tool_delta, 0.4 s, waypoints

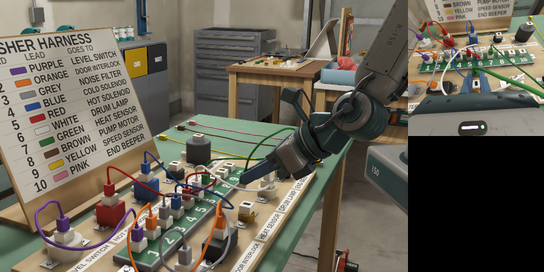R 86 311 745, -71 60 37, 45 -1 89, 15. Base. Camera 417, 0 30 95, 100 0 0

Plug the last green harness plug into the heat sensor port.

R492500506501500500485 B500500500
